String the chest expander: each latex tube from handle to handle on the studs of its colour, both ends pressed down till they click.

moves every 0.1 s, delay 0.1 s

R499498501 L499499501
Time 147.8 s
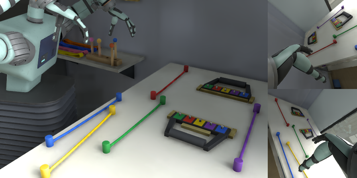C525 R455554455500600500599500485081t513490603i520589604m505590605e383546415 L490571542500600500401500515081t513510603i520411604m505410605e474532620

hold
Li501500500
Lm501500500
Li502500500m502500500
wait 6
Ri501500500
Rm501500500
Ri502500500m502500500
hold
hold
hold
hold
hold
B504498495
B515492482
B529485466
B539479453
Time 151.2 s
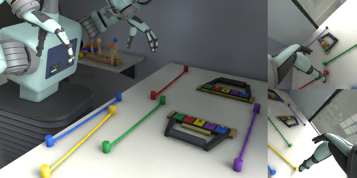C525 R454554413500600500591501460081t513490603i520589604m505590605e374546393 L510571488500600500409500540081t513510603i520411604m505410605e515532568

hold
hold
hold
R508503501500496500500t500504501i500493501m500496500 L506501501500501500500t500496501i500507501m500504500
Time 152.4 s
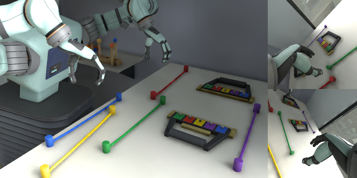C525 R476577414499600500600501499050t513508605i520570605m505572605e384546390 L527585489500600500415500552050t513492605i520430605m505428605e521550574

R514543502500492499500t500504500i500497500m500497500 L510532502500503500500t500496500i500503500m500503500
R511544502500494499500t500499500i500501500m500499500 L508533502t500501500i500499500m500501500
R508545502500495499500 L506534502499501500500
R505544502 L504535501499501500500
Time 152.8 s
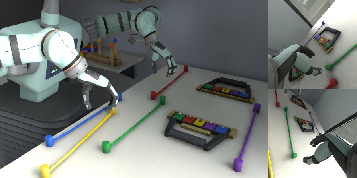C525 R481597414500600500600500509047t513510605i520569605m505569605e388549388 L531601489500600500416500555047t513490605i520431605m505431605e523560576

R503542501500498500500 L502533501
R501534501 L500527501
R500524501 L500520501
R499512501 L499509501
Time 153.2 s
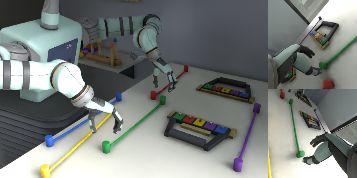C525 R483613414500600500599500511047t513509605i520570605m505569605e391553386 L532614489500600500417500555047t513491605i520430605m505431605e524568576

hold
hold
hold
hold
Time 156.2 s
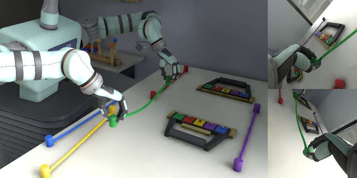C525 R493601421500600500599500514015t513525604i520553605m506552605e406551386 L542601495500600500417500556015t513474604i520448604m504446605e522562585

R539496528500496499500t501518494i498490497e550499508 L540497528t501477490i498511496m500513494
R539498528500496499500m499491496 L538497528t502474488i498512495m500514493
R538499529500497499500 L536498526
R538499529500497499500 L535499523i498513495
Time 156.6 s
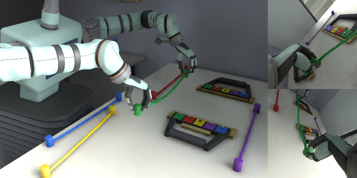C525 R513600435499600500598501520015t513525604i520553605m505552605e428551391 L562600508500600500417500556014t513474603i519448604m504446605e520564592

R538499529500497499500 L531499519m501515493
R537499530500497499500 L528498516
R536500531500497499500 L525499513
R536503531500498499500 L523502512
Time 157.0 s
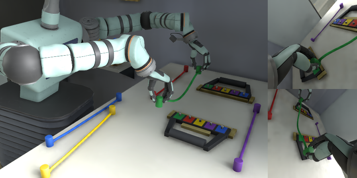C525 R530600448499600500597501525015t513525604i520553605m505552605e447553401 L576600515500600500417500556014t513474603i519448604m505446605e520566593

R535509529500498498500 L523508512t501475489i499512495m499514493
R531515525500498498500 L521514511
R521519517500498499500e521513520 L514518508
R510519508 L507518504t501478492i498509497m500512495
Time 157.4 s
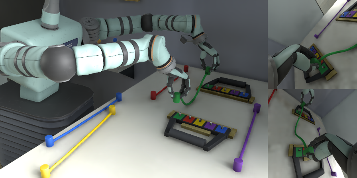C525 R543605459499600500596501527015t513525604i520553605m505552605e460557412 L585605520500600500417500556014t513474603i520449604m505446605e520570592

R503511502 L501510501t501481493i498508497m500511495
R499503499 Lt501484495i498506498m500510496
hold
Lm500509496
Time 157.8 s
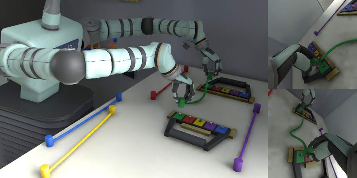C525 R545610460500600500596500528015t512525604i520553605m505552605e461559413 L586610520500600500417500556015t512475604i519448604m505446605e520572592

hold
Lt501482494i499507498
L498498499
R498498499 L498498498
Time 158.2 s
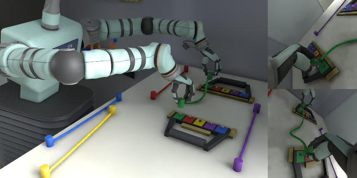C525 R545610460500600500596500528015t512525604i520553605m505552605e461559413 L586610520500600500417500556015t512475604i519448604m505446605e520572592

Lt501482493i499508497m500511495
R498499499
hold
hold
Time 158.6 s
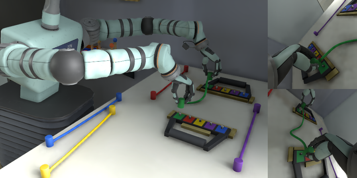C525 R545610459500600500596500528015t512525604i520553605m505552605e460559412 L586610520500600500417500556015t512475604i520449604m506446605e521572592

hold
R498504501 L497504500t502481493
R498510501 L496510501
R499511501 L497512501
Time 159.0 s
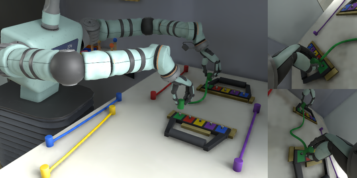C525 R545613460500600500596500528015t512525604i520553605m505552605e461561412 L585613520500600500417500556015t513475604i520449604m506446605e520573592

R499510500 L499510500
R498509500 L498509499
R498508500 L498509500
R498511500t503518494i498489496 L499511500
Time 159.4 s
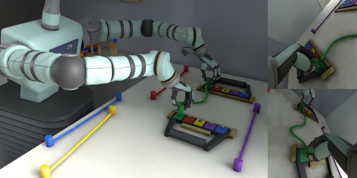C525 R545617460500600500596500528015t512525604i520553605m505552605e461563412 L585617520500600500417500556015t513475604i520449604m506446605e520575592

R499515500 L499514500t502479492i498509497m499511495
R499513499 L499513500t503476490i498510496m499513494
R499506499t503520493i498488496m500490496 L499507500t503474489i498512496m499514494
R500499499t504522492i498487496m500489496 L500500500t504473488i498513495m499515494
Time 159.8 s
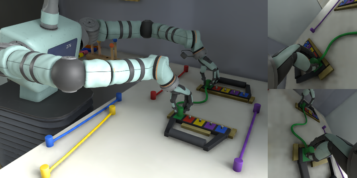C525 R545620460501600500596499528015t512525604i520553605m505552605e461565413 L585619520501600500417501556014t512474603i520449604m505446604e520577592

R500492499t504523491i498486495m500488495 L500493500
R499491500 L499492500
Ri498487495m499489495 Lt503475490i497510496m500513494
Rt502521492i498488495m499490495 L497494500t502482494i498507498m501510496
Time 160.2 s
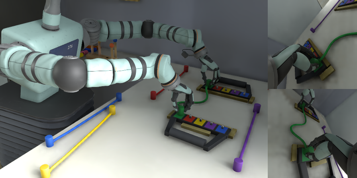C525 R545618460500600500596500528015t513525604i520552605m506552605e461564412 L585618520500600500417500556014t513474604i520449604m504446604e520576593

Rt502520493i498488496 Lt502483494i498507498
Rt503519493i498489496 Lm500510496
Rm500491496 Lt502484494i499507497
R499500500t501510497i499494498m500495498 L499499500t501492498i499504499m500505498
R498503500t499500500i500499500m499500500 L498501500t500500501i500500501m501500500
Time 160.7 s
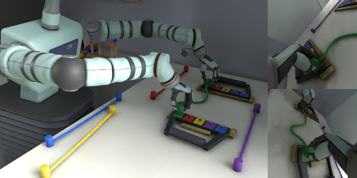C525 R545618460500600500596500528015t513524604i520552605m506552605e461564412 L585618520500600500417500556015t513475604i520449605m505446605e520576592

R498503499t500499500i500501500m500501500 L498502500t500501500i500499500m501499500
Rt500499500i500502500m500502500 Lt500501500i500498500m500498500
R499494500t500499500i500503500m500503500 L499494500t500501499i500497499
R499487500t500498500i500503500m500503500 L499487500t500502500i500497500m500497500
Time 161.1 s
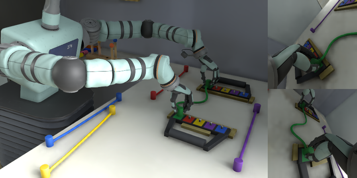C525 R545619460500600500596500528020t513522604i520554605m505554605e461564412 L585619520500600500417500556020t513477604i520447605m505444605e520576592

R498479500t500493500i500508500m500509500 L499479500t500508500i500491500m500492500
R498474500t500487500i500513500m500513500 L498473500t500513500i500486501m500487500
R498473500t500489500i500512500m500512500 L498474499
R498478500t500494500 L499478499i500493500
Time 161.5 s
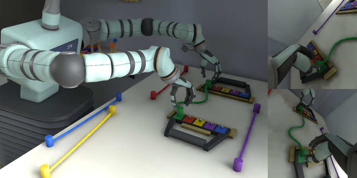C525 R545608460500600500596500528043t512511605i520567606m505566605e460559412 L585608520500600500417500556043t512488604i520433606m505432605e520572592

R499486499 L499486499
R499494499 L499493500
Li500499500
hold
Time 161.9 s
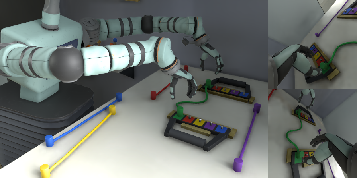C525 R545605460500600500596500528048t512509605i520570605m505569605e460558412 L585605520500600500417500556048t512491604i520430605m505430605e520570592

hold
hold
L498498499
R498498500
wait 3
B496498500
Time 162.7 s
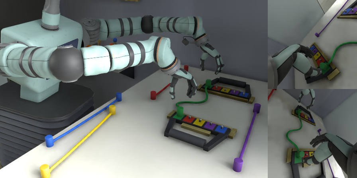C525 R545605460500600500596500528048t512509605i520570605m505569605e460558412 L585605520500600500417500556048t512491604i520430605m505430605e521570592

B487493500
B478488500
B476487500
B484492500
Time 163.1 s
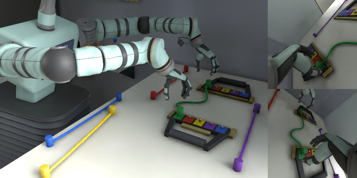C525 R533604459501600500596500528048t512509605i520570605m505569605e451557411 L574604519501600500417501556048t512491604i520430605m505430605e511570591

hold
hold
hold
hold
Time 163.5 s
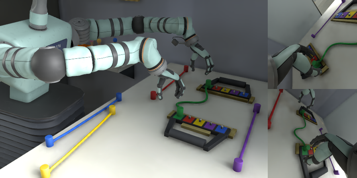C525 R536606459499600500596501528048t512509605i520570605m505569605e450558412 L576607519499600500417499556048t512491604i520430605m505430605e510571590

hold
hold
hold
L501501500
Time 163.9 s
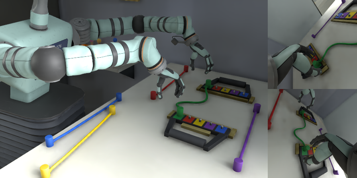C525 R534605459500600500596500528048t512509605i520570605m505569605e450557412 L574605519500600500417500556048t512491604i520430605m505430605e510570591

hold
hold
R495497506500501500500 L497497509500497500500
R493498516500504500500 L496497523500494500500
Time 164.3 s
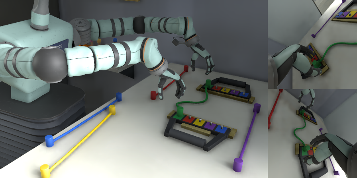C525 R534605461500600500596500526048t512509605i520570605m505569605e450557412 L575605522500600500415500553048t512491604i520430605m505430605e510570592

R491498527500506500500 L495498537500490500500
R489498535500507500500 L495498548500487500500
R488499538500508499500 L495499553500485500500
R488499539500509499500 L495498553500485500500
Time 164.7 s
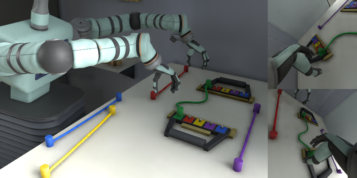C525 R530605477500600500599500515048t512509605i520570605m505569605e454553419 L573605544500600499406501535048t512491604i520430605m505430605e502567606

R488499538500509500500 L495498552501485500500
R488499537501509500500 L495499552501485500500
R488503537501508500500 L495503551500485500500
R488509536500508500500 L495509549500486501500
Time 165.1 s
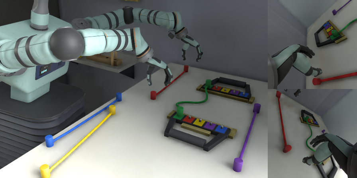C525 R526606492500600500600500503048t512509605i520570605m505569605e459549431 L572606564501600500401501515048t512491604i520430605m505430605e492562618

R491517527500506500500 L495515538501489501500
R494521516500503500500 L497520522501494500500
R497517506501502500500 L498516509500497500500
L499506502
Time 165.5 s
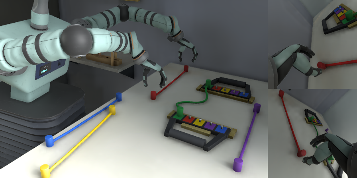C525 R524614500500600500600500496048t512509605i520570605m505569605e462551438 L571614576500600500400500504048t512491604i520430605m505430605e488561622

hold
hold
R498498500
hold
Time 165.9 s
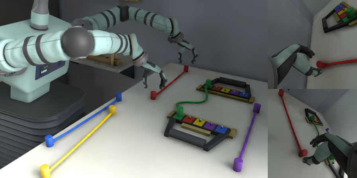C525 R523614500500600500600500496048t512509605i520570605m505569605e462551438 L571615576500600500400500503048t512491604i520430605m505430605e488561622

R499501500t500504500i500497500m500496500 L499500499t500496500i500503500m500503500
R499509500t500510500i500491500m500491500 L498508499t500490500i500509500m500509500
R498517500t500512500i500488500m500488500e503508504 L498516500t500487500i500512500m500512500
R498517500499500500500t500511500i500488500m500488500e503510504 L499517500t500489500i500512500m500512500
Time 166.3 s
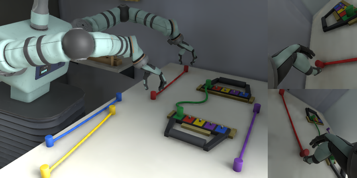C525 R523620501500600500600500496028t512519605i520560606m505559606e463553439 L571620576500600500400500503028t512481604i520440605m505440605e488562622

R498513500t500511500i500489500e503511503 L499513500501500499500t500490500i500511500m500511500
R499506499t500504500i500494500m500494500 L498505500t500492500i500506500m500505500
R498501499t500499500m500499500 L498500500t500502500m500501500
Rt501512496i499494498m500493497 Lt501490497i499506498m500506497
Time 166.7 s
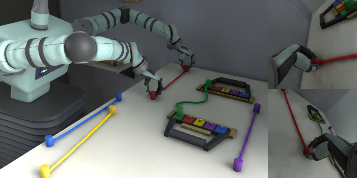C525 R523623501500600500600500496018t512522605i520553606m505554606e463555440 L571623577501600500400501503018t512477605i520447606m505446606e489563622

Rt503524491i498489496m500489495 Lt503478491i498511495m499512494
Rt503527489i498488495m499488494 Li498510496m499510495
Rt503524490 Lt502478492i498511496m499511496
Rt503525490i497487495m499487494 Lm500511496
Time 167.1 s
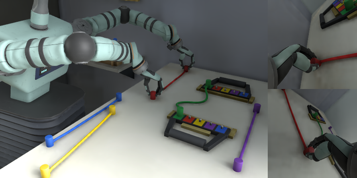C525 R523623501500600500600500496014t513526604i521552605m504553605e463556439 L571623577500600500400500503015t513475604i520448605m505447604e489564622

R499496500t502524491 L498495499
R500485501t502523491i498487496 L498484498
R500472501t502523491i498488496m500488495 L498472497t501480493i499510497m500510496
R500460498t502522492i498489496 L499461495
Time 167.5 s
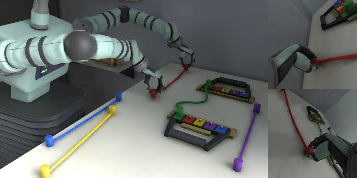C525 R524615501500600500600500496014t513525604i520552605m504553605e463552440 L571615576500600501400500503015t513475604i520448605m505447605e488562622

R502456492500499500500t501520493m501489496 L501456491t501481494
R508463480500498500500t501519493i499490496m501490496 L508462480500501500500t501482494i498509497m499510496
R514473468500497500500t501518494i499490497 L515473467t501483494i498508497m499509496
R518485461500497500500i499491497m499491496 L520485459t501483495e532511468
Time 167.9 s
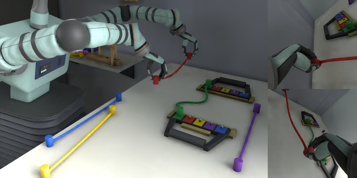C525 R528601493500600499600500499015t513525604i520552605m506553605e459546433 L575601567500600500400500504015t512475604i520448605m505447605e494562616

R519493459500497500500t501517494 L521493457500501500500t501484495m500508497e531510464
R519497459500497500500i498492497 L520496456t502482494i498509497m500509496
R519497462500497499500 L517497456t502479492i498510497m500510496
R520498466500497499500t501518494i498491497 L514498455t502476491i498511496m500512495
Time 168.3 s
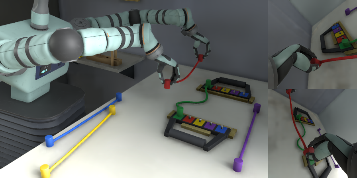C525 R537600475500600500600500504015t513525604i520552605m505553605e457551425 L584600548499600500400499505015t512476604i520448605m505447605e506566600

R521499470500497499500t501519493i498490497m500490496 L513499454500501499500i498512496
R522500472500497499500t501520493 L512501454
R522502473500497500500 L511503454t502477491i498511496
R520508475 L511508456t503478492m498511495
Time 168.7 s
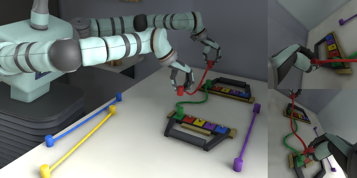C525 R547601462499600500600501509015t512525604i520552605m505553605e458557424 L590601527499600500400499506015t512475604i520449605m506447605e513568580

R517515477500498499500 L509514462500501499500t502479492i498510496
R511518484 L505519475t502480493i498509497
R504517492t502518494 L502519488m500510496
R500509498 L499511496t502483494i499508497m501509496
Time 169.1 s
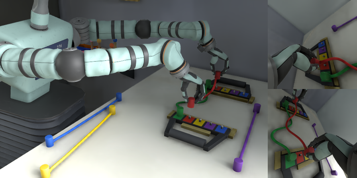C525 R553610454500600500599500511015t512525604i520552605m505553605e460564426 L593610515500600501400500507015t512475604i519448605m504447605e515572568

R498501501
hold
Lt501486496i499507498m500507497
Lt501485495
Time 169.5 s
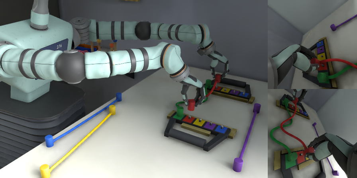C525 R553610454500600500599500511015t512525604i520552605m505553605e460564426 L593610515500600500400500507016t513476604i520448605m506447605e515572568

Lm499508497
hold
L497497501t501484495i498508497
Lm500509496
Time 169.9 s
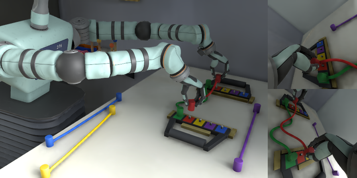C525 R553610454500600500599500511015t512525604i520552605m505553605e460564426 L593610515500600500400500507015t513475604i520448605m505447605e515572568

Li498509497
Lt501483494
Lt501482494i499509497
R498502500 L499502500
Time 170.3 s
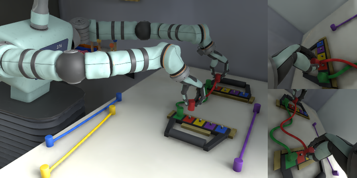C525 R553610454500600500599500511015t512525604i520552605m505553605e460564426 L593610515500600500400500507015t512476604i520448605m506447605e515572568

R497508500 L499508501499500501500
R497512500e502505502 L499511501498500501500
R498511500 L499510500
R498509500 L498509500
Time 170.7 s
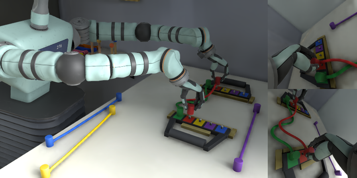C525 R553615455500600500599500511015t512525604i520552605m505553605e460566426 L594615516499600499400499507015t512476604i520448605m506447605e515575568

R498508500 L497508500
R498510500 L497509500
R498514500 L498514500
R498514499 L499515500t502480493i498509497m499510496
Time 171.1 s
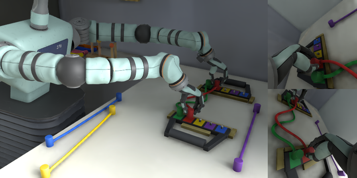C525 R552620455501600500599499510015t512525604i520552605m505553605e460568426 L593619516500600498400500507015t512475604i520448605m506447605e514577568

R499510499 Lt503477491i498511496m499512495
R500503499 L500503500t503474489i497513495m499513494
R500495499t501519493 L500495500m499514494e501494498
R499492499 L500492501t504474489
